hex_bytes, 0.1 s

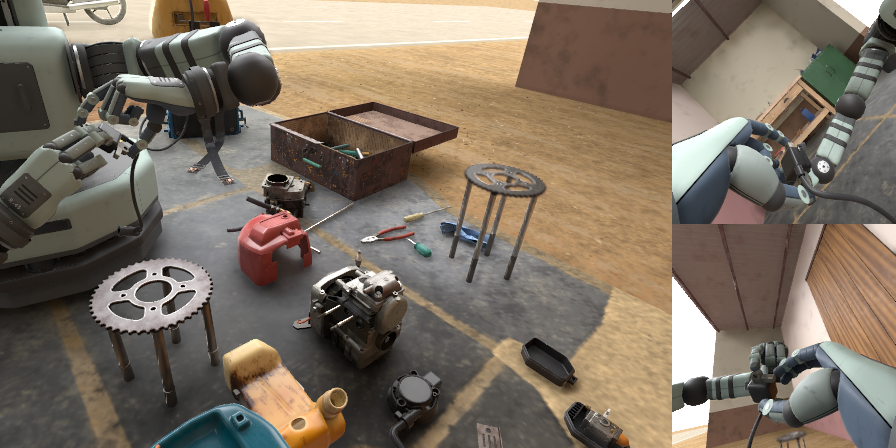R -294 202 497, 25 -3 97, 66 -72 -19, 29, tips 13 18 105, 20 60 105, 5 60 105, -9 34 56. L -282 193 521, -60 75 -28, 65 66 37, 37, tips 11 -6 104, 18 -73 106, 5 -38 53, -9 -36 47. Camera 646, 3 51 86, 100 -6 0

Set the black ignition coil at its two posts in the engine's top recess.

7F680B802800800800A43800800800800800800800800800800800800800800800800800800B97800800800800800800800800800800800800
